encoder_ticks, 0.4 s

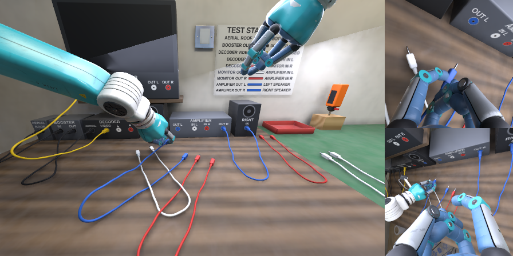R joints 94 69 -75 120 -96 52 36, 487 -128 1083, 48 45 -76, -55 -52 -66, 0, tips 0 17 97, 15 0 123, 0 -17 69, -15 0 123. L joints 85 42 -97 100 -138 47 78, 564 90 868, 60 -24 -76, 71 -29 64, 0, tips 0 -17 96, 10 0 121, 0 16 69, -10 0 122. Torso joints 427. Base. Head 0 20. Camera 170 0 1060, 94 0 -35, 0 -100 0
3120,2833,1198,3414,950,2645,2452,0,0,17,97,15,0,123,0,-17,69,-15,0,123,3012,2527,950,3183,483,2588,2941,0,0,-17,96,10,0,121,0,16,69,-10,0,122,427,0,0,2048,2049,2277

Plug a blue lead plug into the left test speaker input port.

3118,2833,1197,3414,948,2643,2453,0,0,24,85,15,0,123,0,-17,78,-15,0,123,3029,2552,975,3149,528,2679,3010,0,0,-23,85,-7,0,111,0,17,78,7,0,111,428,0,0,2048,2049,2277
